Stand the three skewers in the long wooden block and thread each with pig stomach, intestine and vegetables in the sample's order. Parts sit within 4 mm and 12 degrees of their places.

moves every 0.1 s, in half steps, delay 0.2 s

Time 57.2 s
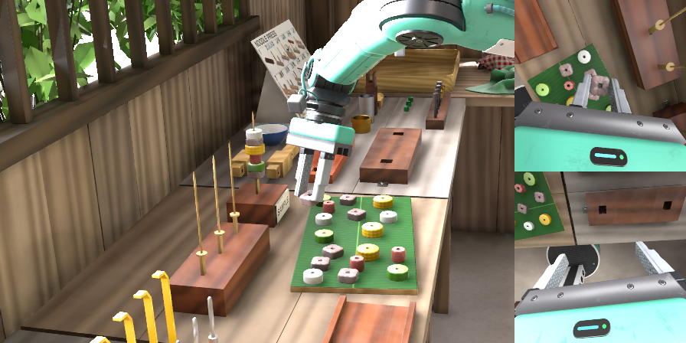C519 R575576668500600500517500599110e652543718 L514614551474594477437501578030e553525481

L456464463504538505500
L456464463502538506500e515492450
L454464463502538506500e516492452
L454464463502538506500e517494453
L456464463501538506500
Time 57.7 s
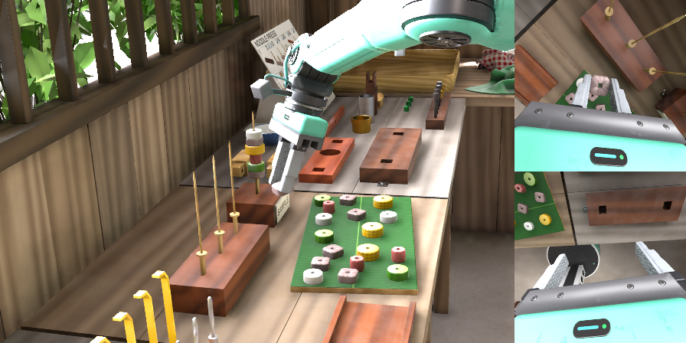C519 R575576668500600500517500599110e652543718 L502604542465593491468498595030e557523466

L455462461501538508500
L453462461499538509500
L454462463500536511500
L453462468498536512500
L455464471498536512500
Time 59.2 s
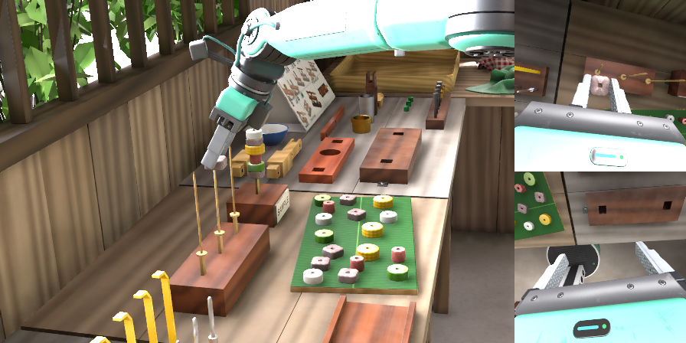C519 R575576668500600500517500599110e652543718 L479588528452587514528500596030e564524449

L486496504
L473498507
L465500511
L467506510
L477508508
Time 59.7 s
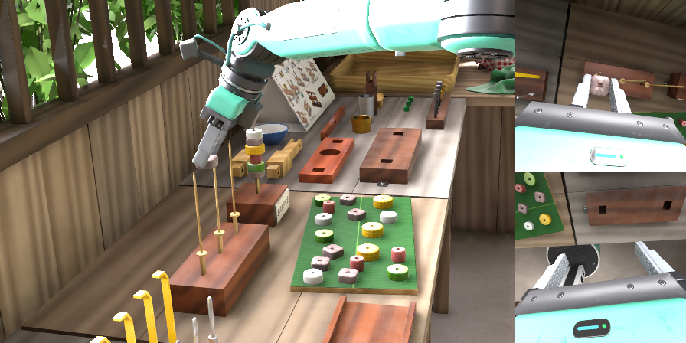C519 R575576668500600500517500599110e652543718 L473588530452587514529500596030e562525453

L490512502
L499516498
L501522497
L501530497
L502546499e492518508
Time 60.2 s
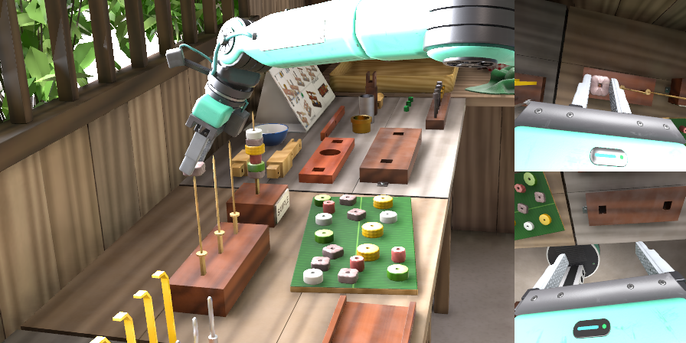C519 R575576668500600500517500599110e652543718 L470592531452587514529500596030e560528456

L504562498e490522511
L502570499
L501578497
L503580497
L503578497
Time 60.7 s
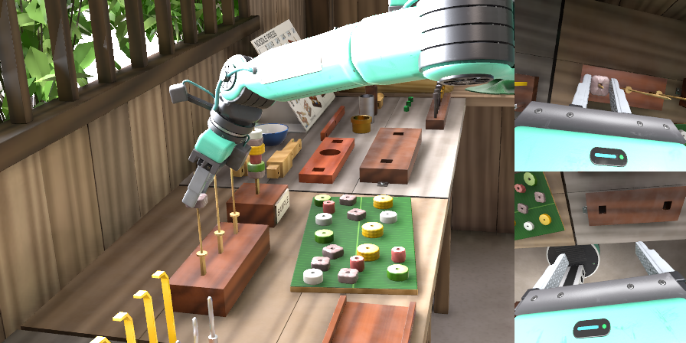C519 R575576668500600500517500599110e652543718 L470609531452587514529500596030e558535457

L502564499e491528515
L502548499
L502528499
L503516497
L503506497
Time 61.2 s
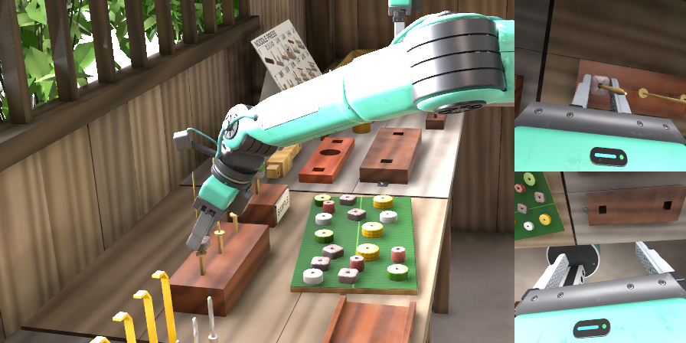C519 R575576668500600500517500599110e652543718 L470624531452587514529500596030e556542459

hold
hold
L502498499
L502498499500500500517
hold
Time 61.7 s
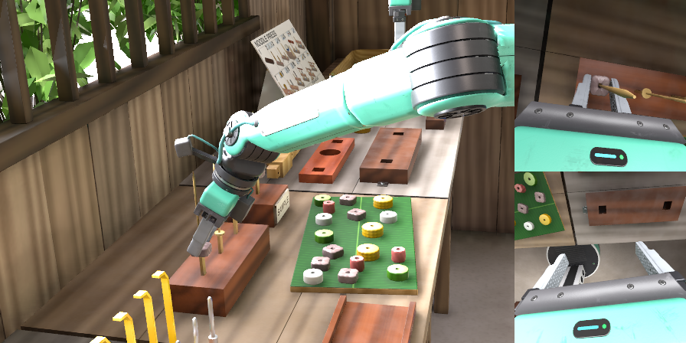C519 R575576668500600500517500599110e652543718 L470625531452587514529500596030e556543459

hold
hold
L506498498
L519496494
L540492487
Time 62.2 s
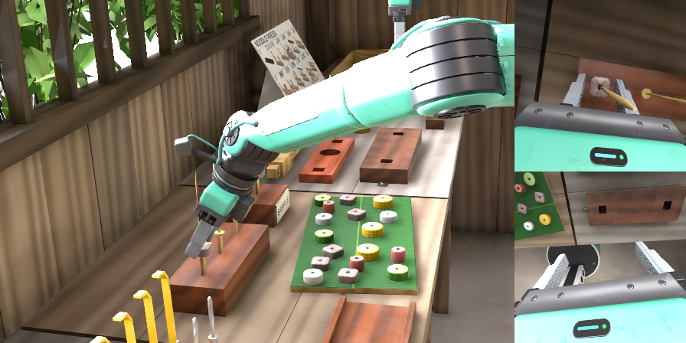C519 R575576668500600500517500599110e652543718 L470625531452587514529500596047e556542459

L571490483
L595492483
L611498494e526482454
L613506506
L615512514
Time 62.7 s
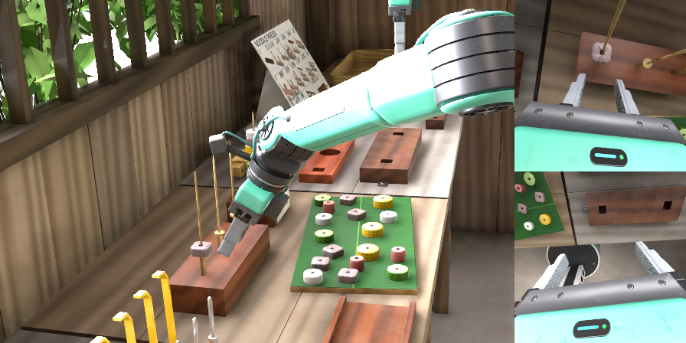C519 R575576668500600500517500599110e652543718 L489624528452586514529500596047e562539448

L614514516
L614514516
L613512519
L612514517e498510501
L612514517
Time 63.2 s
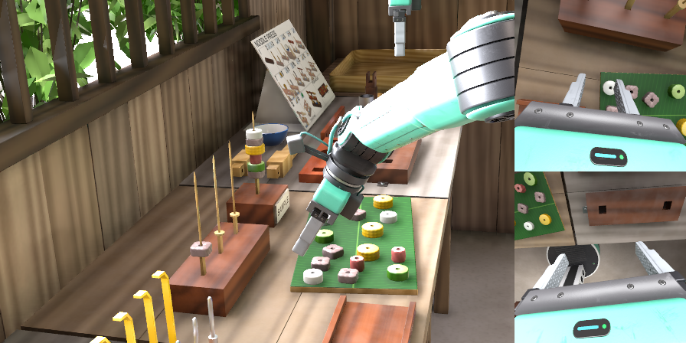C519 R575576668500600500517500599110e652543718 L518628532452586515529500596047e565540442

L612516517
L608518514499502498500
L590524511
L569528509
L542524506
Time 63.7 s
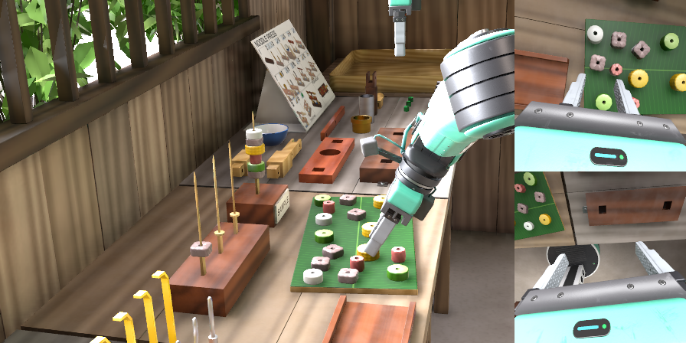C519 R575576668500600500517500599110e652543718 L545632537452586515529500596047e563546444

L523516503
hold
hold
hold
L499510498
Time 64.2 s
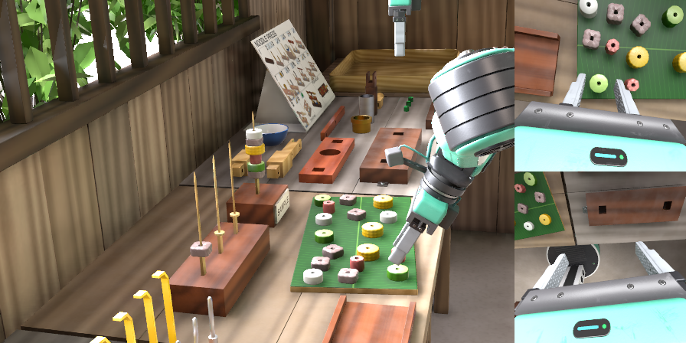C519 R575576668500600500517500599110e652543718 L551636538452587515529500596047e561550447

L499524498
L500532500
L500534500
L500524500
L501514497
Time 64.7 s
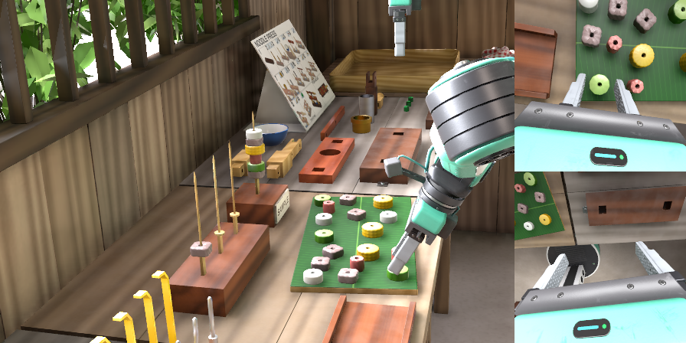C519 R575576668500600500517500599110e652543718 L551642538452587515529500596047e561554448

L501504497
hold
L502500499
hold
L502498499498500501497
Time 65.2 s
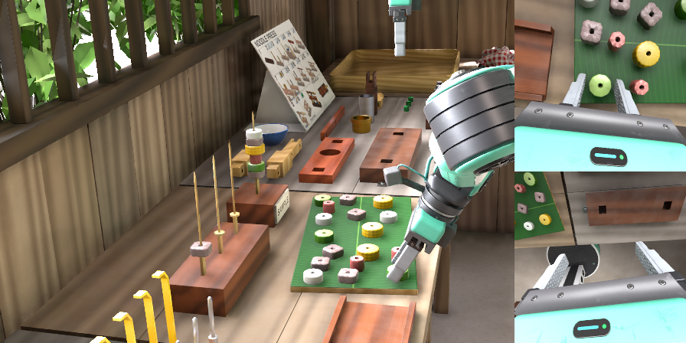C519 R575576668500600500517500599110e652543718 L551644538452587515529500596047e561555448

hold
L502498499500500500497
hold
L501500497501500502497
hold
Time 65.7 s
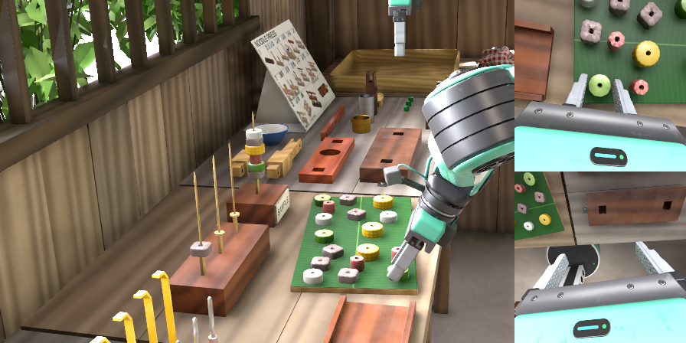C519 R575576668500600500517500599110e652543718 L551644538452587514529500596041e560555449

L502498499500500500497
L502498499
L502498499500500500497
hold
L502496499
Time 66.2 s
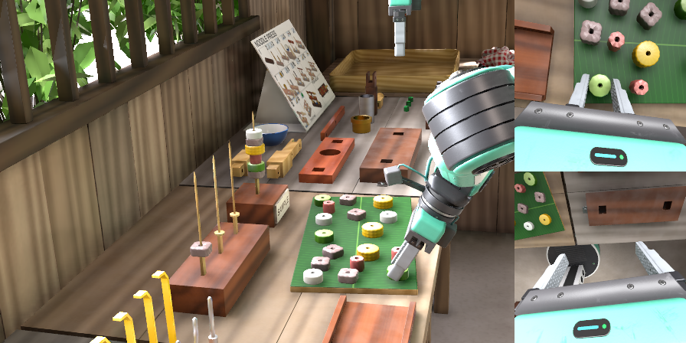C519 R575576668500600500517500599110e652543718 L551644538452587514529500596035e560555449

L502480499e499484498
L499460498e500468496
L483436496e507448486
L465420494
L439422489
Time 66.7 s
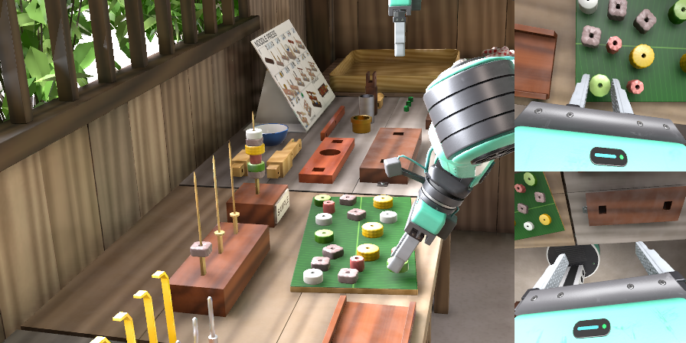C519 R575576668500600500517500599110e652543718 L549637538452586514530501596034e561549447

L418428487
L406436484
L402438485
L404438485
L404438485e507468497
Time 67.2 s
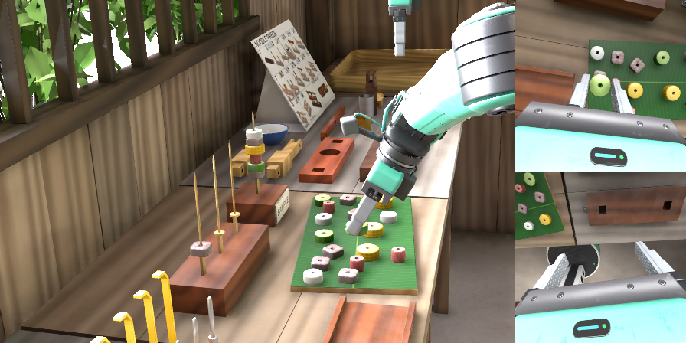C519 R575576668500600500517500599110e652543718 L528619535452587514529501596034e566536441

L404438485e503470503
L404440485e498474512
L405440487e497476514
L404438485
L404438485
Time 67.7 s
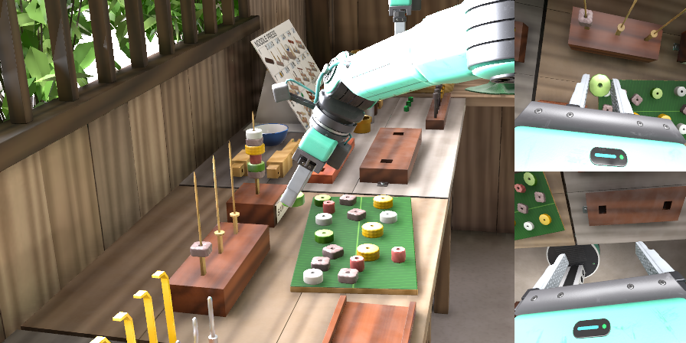C519 R575576668500600500517500599110e652543718 L503603531452587514530501596034e567528442

L407438486
L418448492
L435460495501498502500e485492530
L458474499
L478484501501500502500
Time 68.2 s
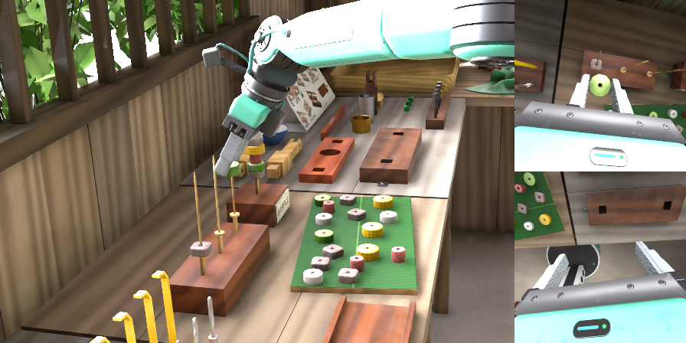C519 R575576668500600500517500599110e652543718 L480590528452587514529500596034e564525449

L494492501
L499496498
hold
hold
hold
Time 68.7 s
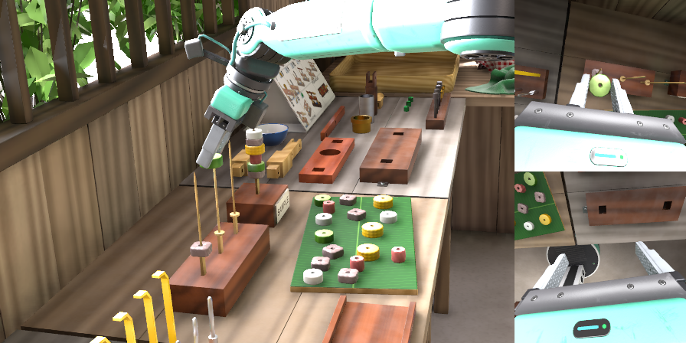C519 R575576668500600500517500599110e652543718 L477588529452587514529500596034e563525450

hold
L503498497
hold
hold
hold
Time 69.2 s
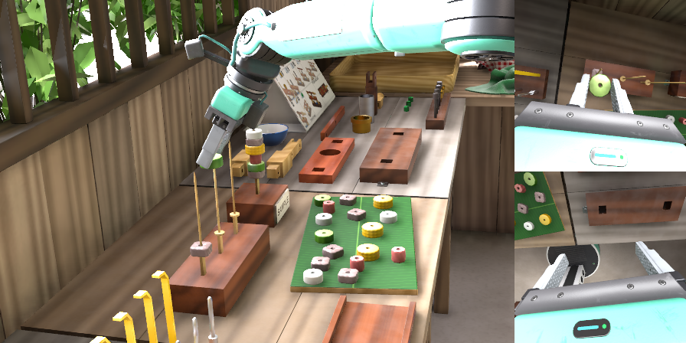C519 R575576668500600500517500599110e652543718 L477588528452586514529500596034e564525450

L496498502
L488498503
L479498507
L473500507
L475504508
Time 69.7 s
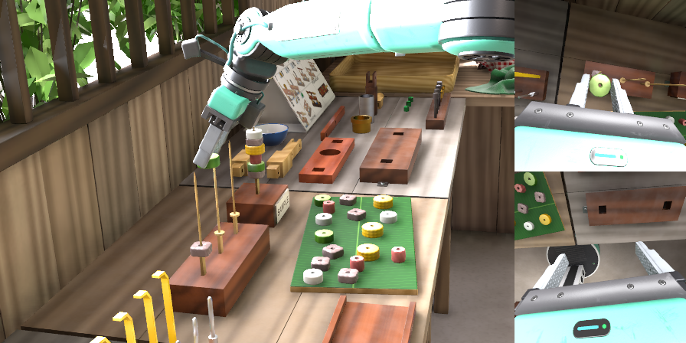C519 R575576668500600500517500599110e652543718 L474588529452586514529500596034e562526452

L483508505
L492514501
L499518498
L501526497
L501534497e494512507
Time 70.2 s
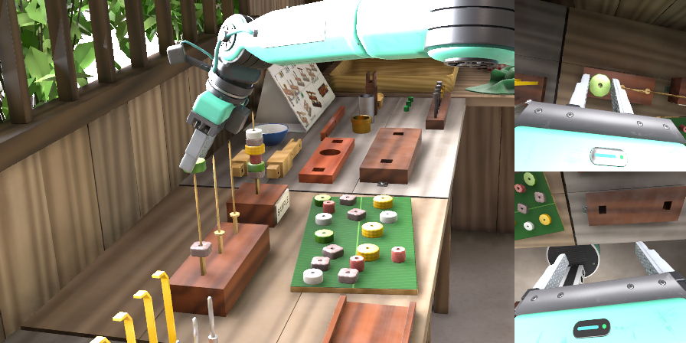C519 R575576668500600500517500599110e652543718 L470591531452587514529500596034e560528455

L502554499e492520508
L502572499e489532509
L504588498e487542510
L503592497e488542512
L503580497
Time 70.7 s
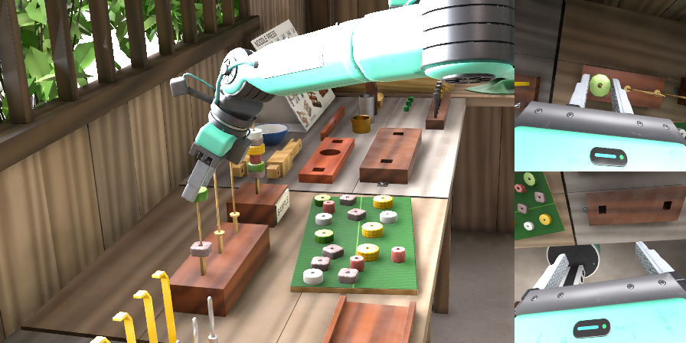C519 R575576668500600500517500599110e652543718 L470607531452587514529500596034e558534456

L501560497
L502538499
L504520498
L504506498
hold
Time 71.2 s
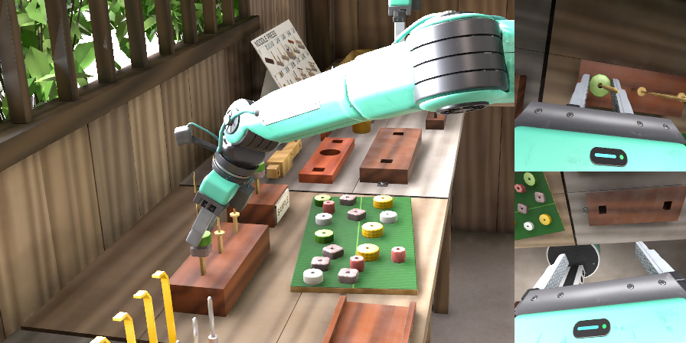C519 R575576668500600500517500599110e652543718 L470622531452587514529500596034e556541458

hold
L502498499500500500512
hold
hold
hold
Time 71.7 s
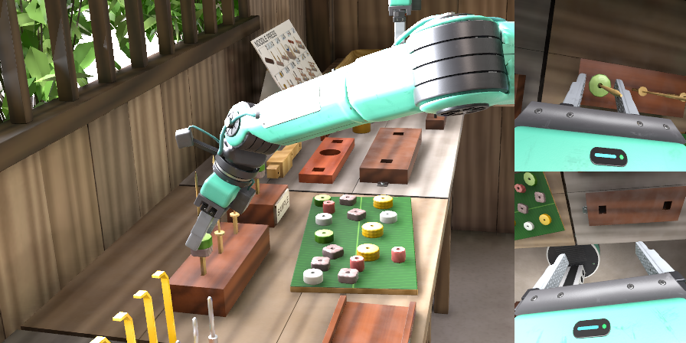C519 R575576668500600500517500599110e652543718 L470622531452587514529500596046e556541458

L509496496
L525494492
L551492487
L580492483e524480455
L600496494
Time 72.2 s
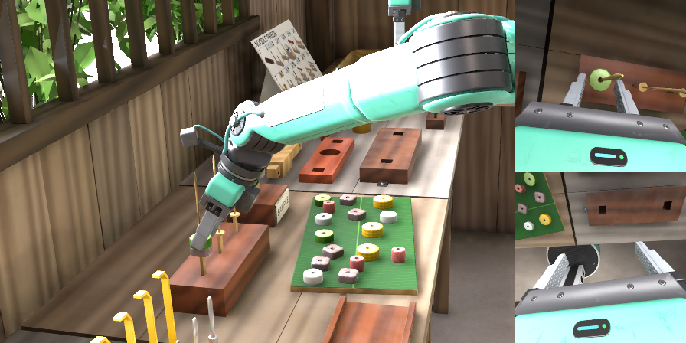C519 R575576668500600500517500599110e652543718 L475621529452586514529500596046e558540454

L605504511
L604512529
L603516536
L601516537
L601516537e492504512
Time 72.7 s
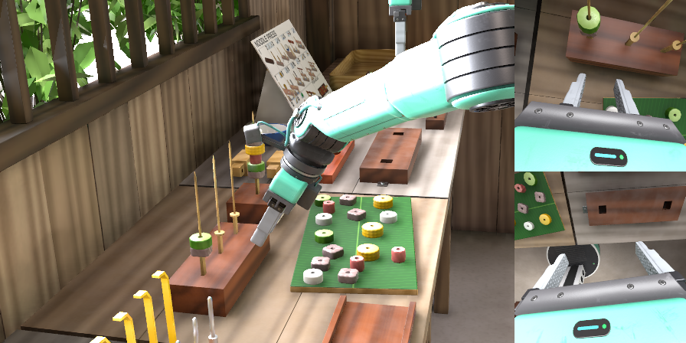C519 R575576668500600500517500599110e652543718 L501623533451586514529500596046e562538447

L603516536e489504520
L601516537
L600516535
L601516537499500498500
L600518535
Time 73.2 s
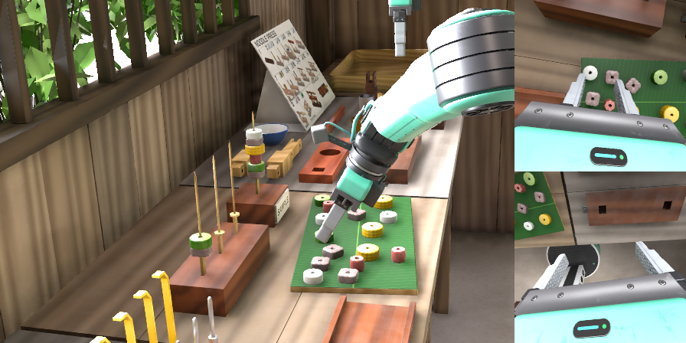C519 R575576668500600500517500599110e652543718 L527627544451586515529500596046e560540451

L600520535
L587524530
L567528524
L546526515
L525518507500498500500
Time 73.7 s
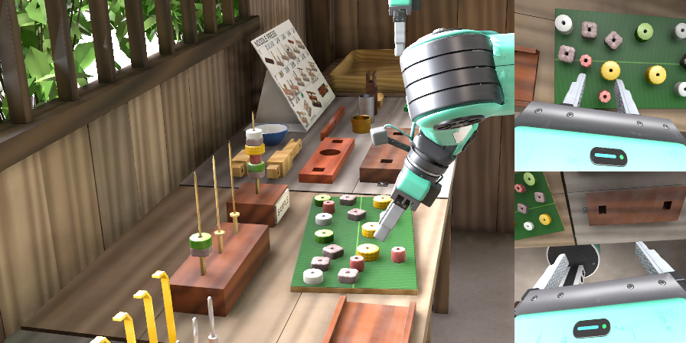C519 R575576668500600500517500599110e652543718 L550633552452587514529500596046e554548462

L512510503
L506504499500500500500
hold
L501498497
hold
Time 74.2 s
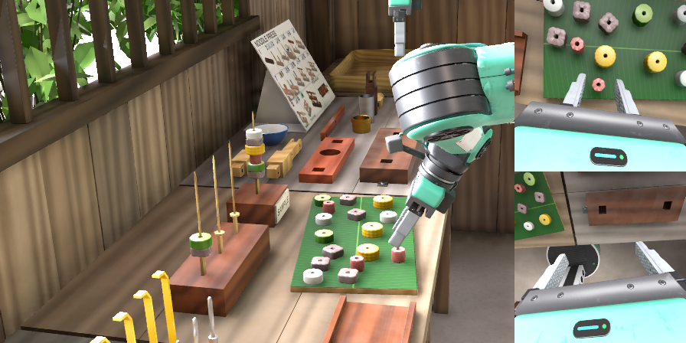C519 R575576668500600500517500599110e652543718 L554636554452587514528500596046e553551465

hold
L501510497500500500497
L501522497500500500496
L499530498500500500497
L499532498
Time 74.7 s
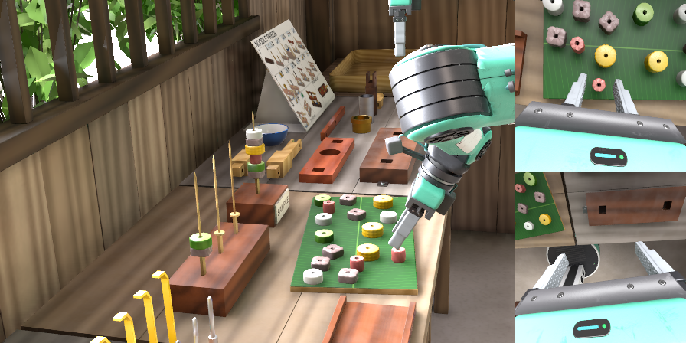C519 R575576668500600500517500599110e652543718 L554638554452587514529500596042e553552466

L501526497500500500497
L502514499
L502504499
hold
hold
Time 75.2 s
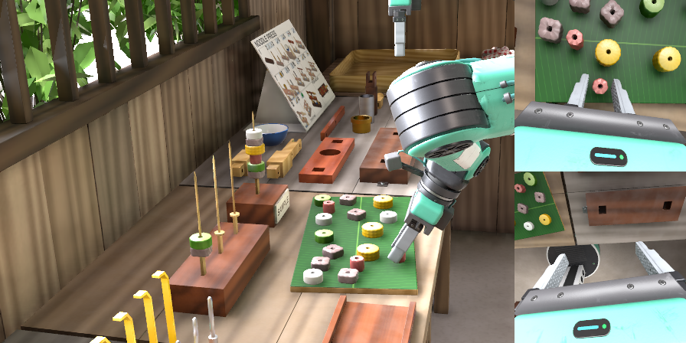C519 R575576668500600500517500599110e652543718 L554644554452587514528501596037e553556467

hold
L501498497500500500497
L501498497500500500496
L502498499501500502497
hold
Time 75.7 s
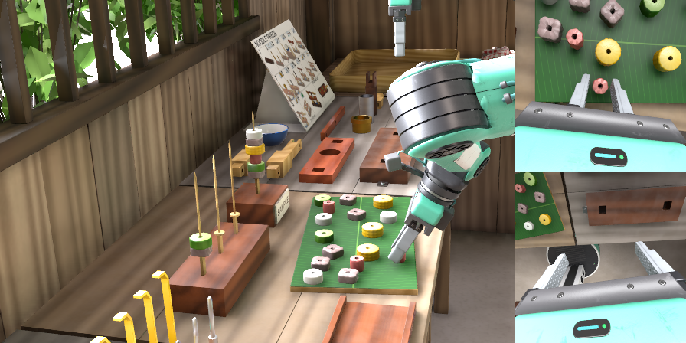C519 R575576668500600500517500599110e652543718 L553644554452587514528501596033e553556467

L501500497502500499497
hold
L501498497500500500497
L502498499
L502498499500500500497
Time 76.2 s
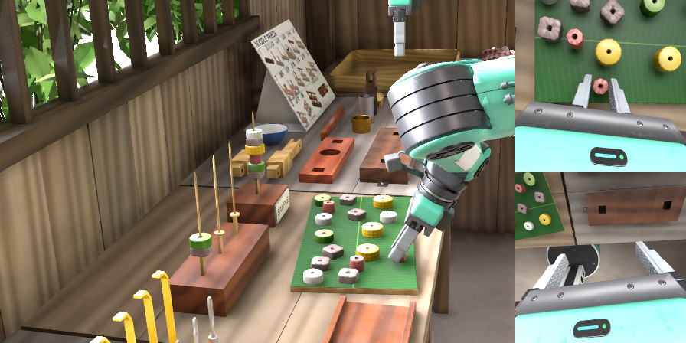C519 R575576668500600500517500599110e652543718 L553644554452587514528500596025e553556466

hold
L501500497500500500497
hold
L502490499
L502474499e498474501
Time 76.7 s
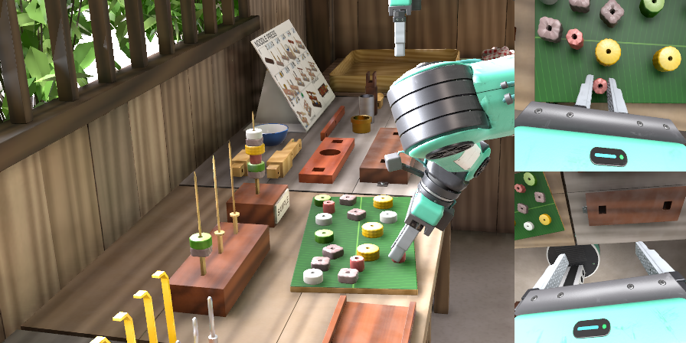C519 R575576668500600500517500599110e652543718 L553644554452587514528500596022e553556466

L494452496e501460491
L481432491e507444475
L461426484
L437430475
L419436469
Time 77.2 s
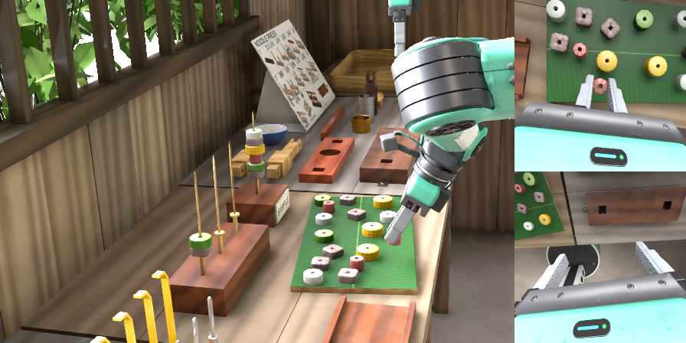C519 R575576668500600500517500599110e652543718 L549631552452587514529500596022e554546462

L414442467
L410444467
L410446467
L410446467
L411446466
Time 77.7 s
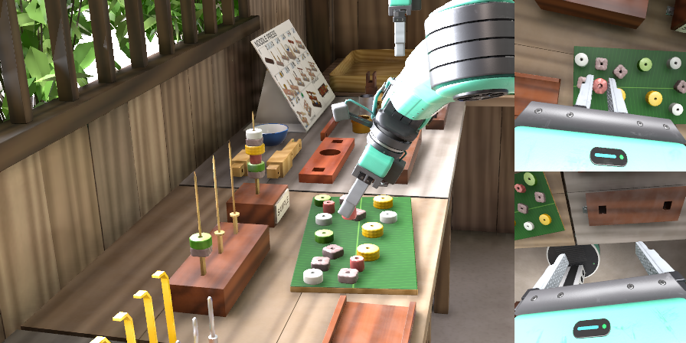C519 R575576668500600500517500599110e652543718 L527616544452587514529501596022e561534450

L411446466501500502500
L410444467e512478488
L412444468e507480497
L411444466e504484500
L411446466e500490504
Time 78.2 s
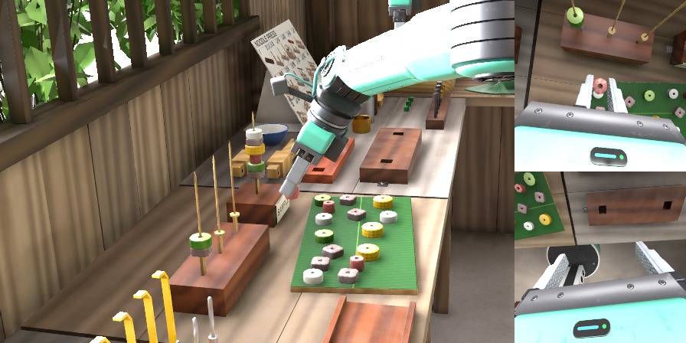C519 R575576668500600500517500599110e652543718 L505604537452587514529500596022e565530446

L412446468e496492511
L419450474e492494517
L432458484e488498523
L453470492e489500520
L472482497e492498517
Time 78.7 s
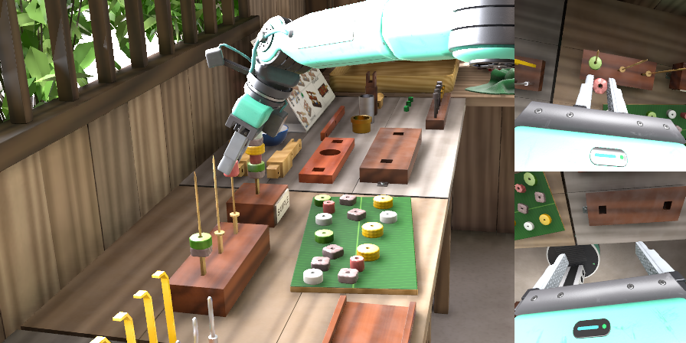C519 R575576668500600500517500599110e652543718 L481589529452587514529500596022e564526448

L489492500
hold
L502498499
hold
hold
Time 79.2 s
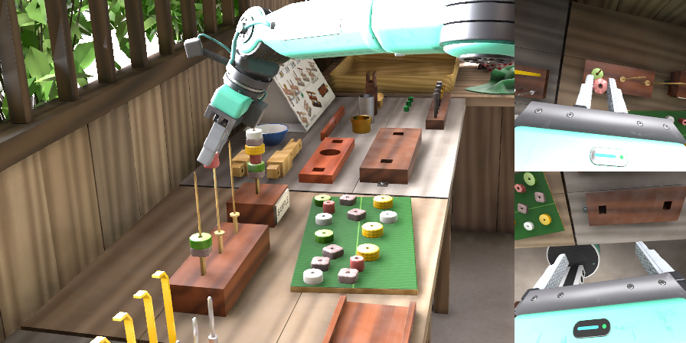C519 R575576668500600500517500599110e652543718 L477587529452587514529501596022e563526450

L496498500
L488496503
L479498507
L473500507
L476504506
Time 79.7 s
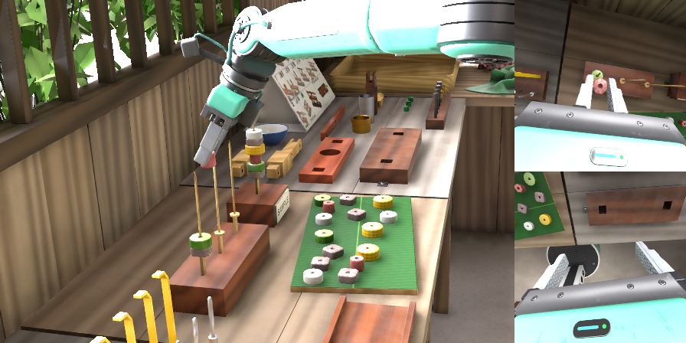C519 R575576668500600500517500599110e652543718 L474587529452587514529501596022e562526452

L483508505
L492514501
L499518498
L503524497
L502532499
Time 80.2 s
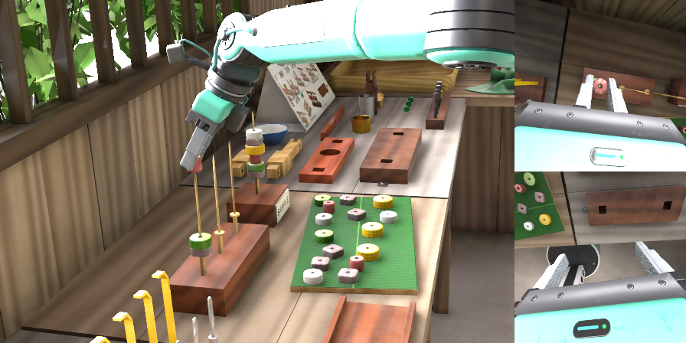C519 R575576668500600500517500599110e652543718 L470590531452587514529501596022e560529455

L502548499e492520508
L502564499e491526508
L503576497e489534509
L503580497e488538512
L501570497
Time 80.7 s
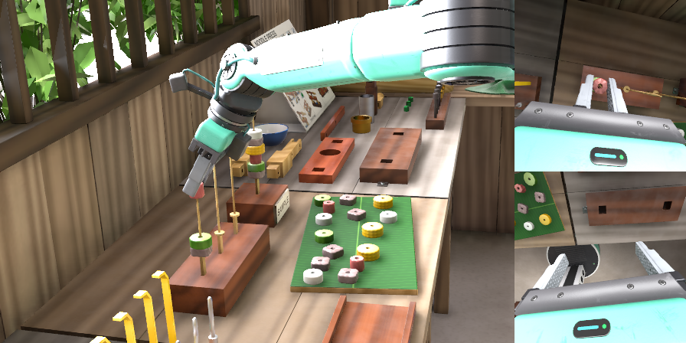C519 R575576668500600500517500599110e652543718 L470605531452587514529501596022e558534456

L502550499
L504532498
L504516498
L502506499
hold
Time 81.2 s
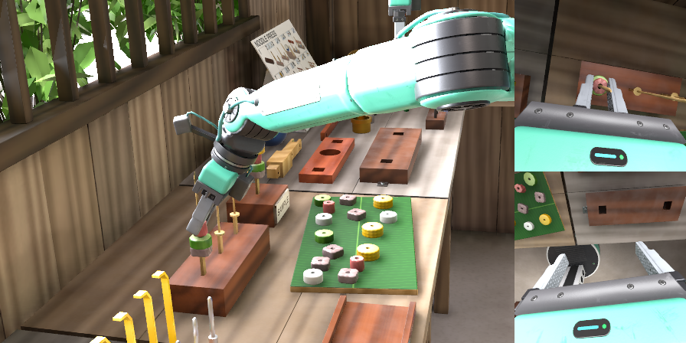C519 R575576668500600500517500599110e652543718 L470617531452587514529501596022e557540457

hold
hold
hold
L503498497502500499529
hold
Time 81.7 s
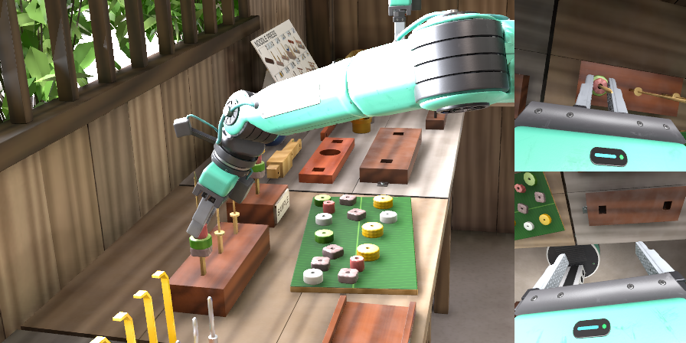C519 R575576668500600500517500599110e652543718 L470618531452587514529501596022e557541457

hold
L502498499
L504498498
L517496495
L535494489
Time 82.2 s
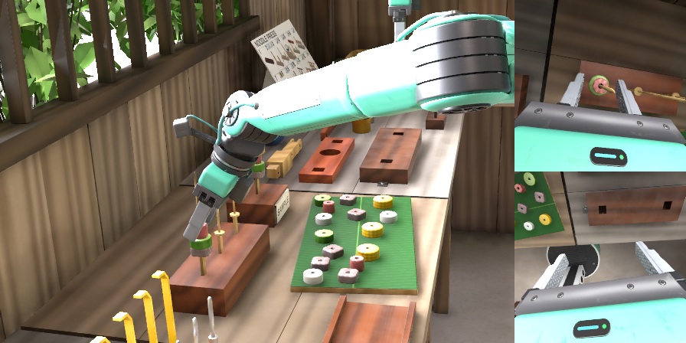C519 R575576668500600500517500599110e652543718 L470618531452587514529500596051e557541457

L562492488e518482466
L585492494
L590500518
L588512543
L583518562
